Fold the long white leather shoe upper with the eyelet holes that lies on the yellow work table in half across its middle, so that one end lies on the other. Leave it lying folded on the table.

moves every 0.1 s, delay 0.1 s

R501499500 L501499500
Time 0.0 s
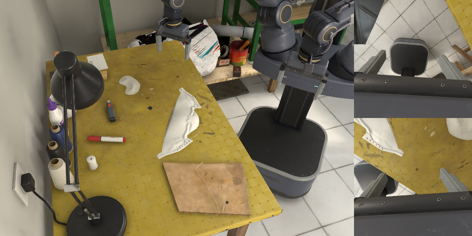C546 R498673504500600500412500547110e557580542 L598665438500600500412500547110e667578463

R502499494500504500500
R504499485500511500500
R507499473500519500500
R508499465500525500500
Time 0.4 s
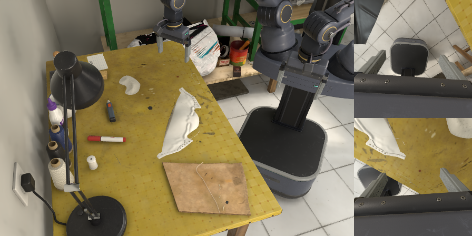C546 R499673498500600500420500559110e556580539 L598665438500600500412500547110e667578463

R509499460500529500500
R509499460500529501500
R509499459500529501500
R509499458500530500500
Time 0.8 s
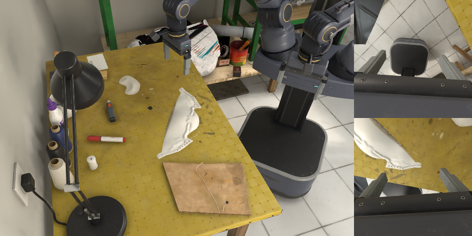C546 R502673481500600500450500587110e555583529 L598665438500600500412500547110e667578463

R509499459500529500500
R508499460500529500500
R509499458499530500500
R508499460499530501500
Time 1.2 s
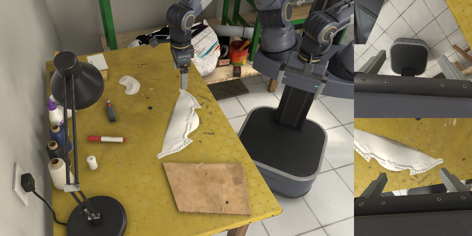C546 R505673464500600500491500600110e555587517 L598665438500600500412500547110e667578463

R508499464500526501500
R507499470500522500500
R505499481500514500500
hold
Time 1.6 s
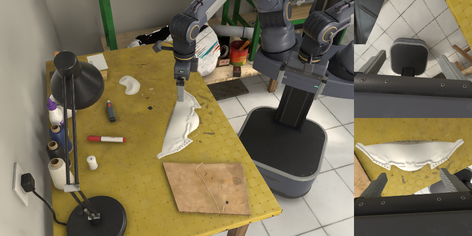C546 R507673451500600501522499598110e556591508 L598665438500600500412500547110e667578463

hold
hold
L501500501
R501499500
R501502500
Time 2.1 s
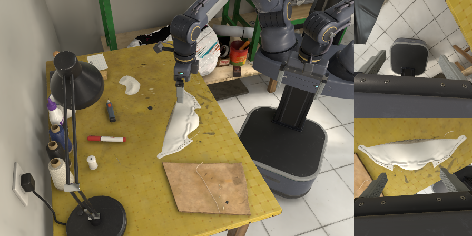C546 R507673451500600501523499597110e556591507 L598666438500600500412500547110e667578463

R502516500
R502533499
R502547499500501500500
R501552499
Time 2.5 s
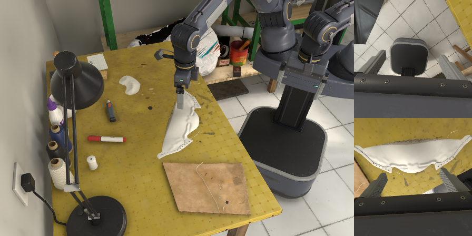C546 R507686450500600501523499597110e554595504 L598666438500600500412500547110e667578463

R501550500
R502547500
R502538500
R501530500
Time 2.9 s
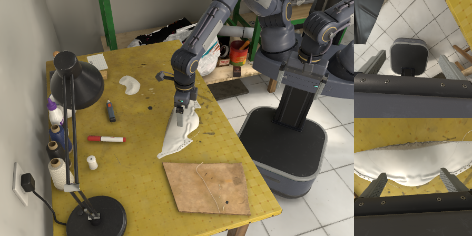C546 R507703450500600501523499597110e551601500 L598666438500600500412500547110e667578463

R501523501
R501515501
R501507501
R501503501
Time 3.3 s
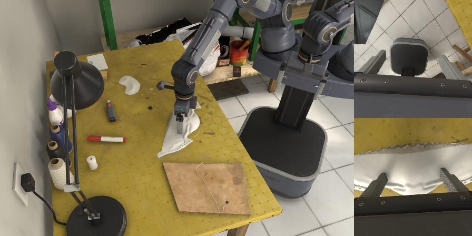C546 R507712450500600500523500597110e549606497 L598665438500600500412500547110e667578463

hold
hold
hold
hold
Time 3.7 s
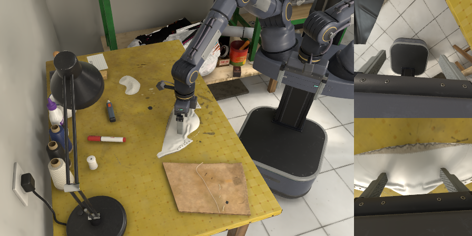C546 R507712450500600500523500597109e549606497 L598666438500600500412500547110e667578463

hold
R502503501500500500476
R502503501500500500490
R502503501500500500490
R502504501500500500490
R502503501500500500490
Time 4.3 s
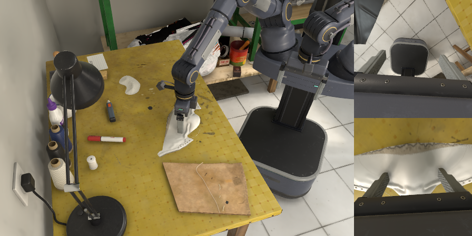C546 R507712450500600500523500597095e549606497 L598666438500600500412500547110e667578463

R502503501501500500490
R502502501500500500490
R502502502500500499490
R502501502500500499490
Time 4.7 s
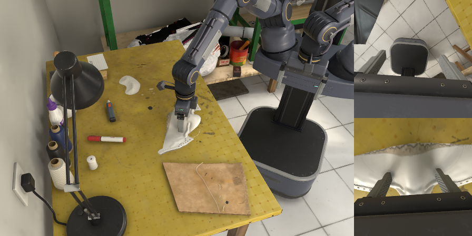C546 R508712450499600500523500597090e550606497 L598666438500600500412500547110e667578463

R502501502501500500490
R502500502
R502499501500500500490
R501499501500500500490
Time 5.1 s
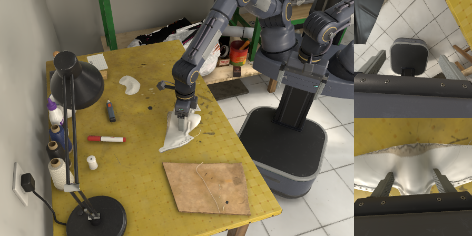C546 R508711450500600500523500597078e550606497 L598666438500600500412500547110e667578463

R501498501500500500490
R501495501500500500490
R501491501499500500490
R501482498494500501490
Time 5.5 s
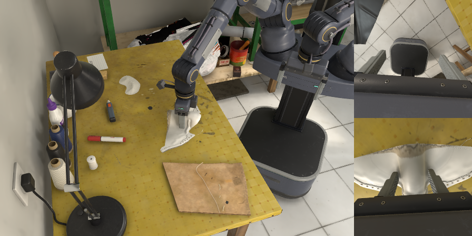C546 R508710450500600499523501597058e550605498 L598666438500600500412500547110e667578463

R500472495488500503490
R499460492483500504490
R499453489481500504490
R497449485481500504490
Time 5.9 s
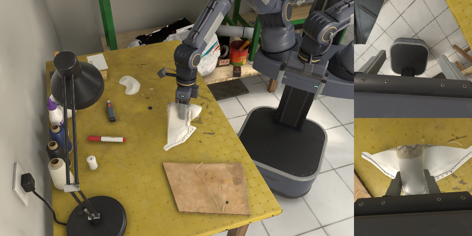C546 R507698447496598482523519596039e551597506 L598665438500600500412500547110e667578463

R496450480481500504490
R495455474481500504490
R494462469481500505490
R492471463481500505490
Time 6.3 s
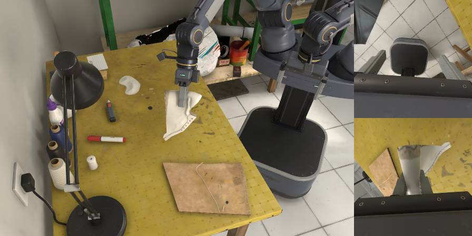C546 R505677436489588453520548585019e553588519 L598666438500600500412500547110e667578463

R492481461481500504490
R492491462481500504494
R493498467481500504495
R496504474481500505500
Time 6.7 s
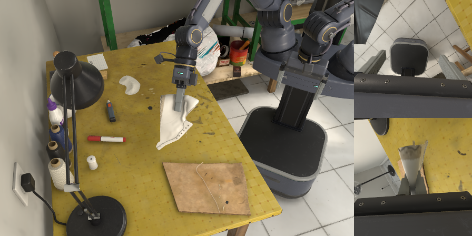C546 R501672422484574434517568572007e549591519 L598666438500600500412500547110e667578463

R498506483482500504500
R499503492488500503500
hold
hold
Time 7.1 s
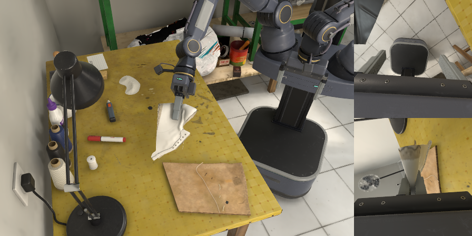C546 R499674416481558421514582556007e538600525 L598665438500600500412500547110e667578463

hold
R501500501
hold
hold
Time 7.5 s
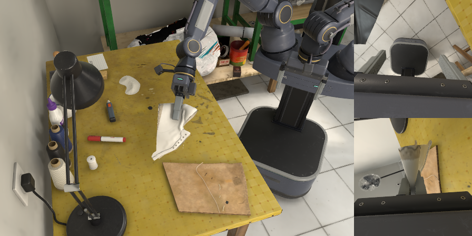C546 R499674416481558421514582556007e538600525 L598666438500600500412500547110e667578463

hold
hold
R503508507497500501500
R505518515494500501500
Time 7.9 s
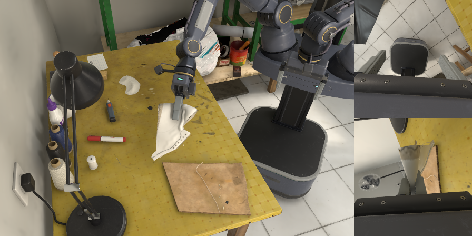C546 R500675417481557420513582555007e536602527 L598666438500600500412500547110e667578463

R506527526
R508529532
R510533537501500500500
R510536540503500500500
